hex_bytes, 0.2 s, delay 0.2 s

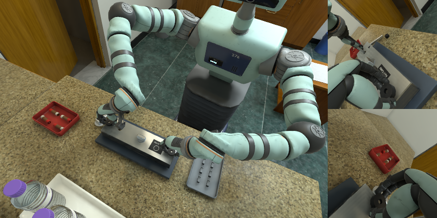R -165 567 365, 0 100 -1, -94 0 33, 24, tips 11 21 104, 20 57 105, 5 58 105. L 73 565 253, 0 100 0, 86 0 -51, 24, tips 13 -22 105, 20 -59 105, 5 -58 106. Base. Camera 646, 6 79 61, 100 -8 0

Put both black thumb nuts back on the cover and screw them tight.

8007F97FF8048012949D98007E480180080080080080C80080F8078057E97FD2A59A67FF80D7FF8017F18008007F0801800800800
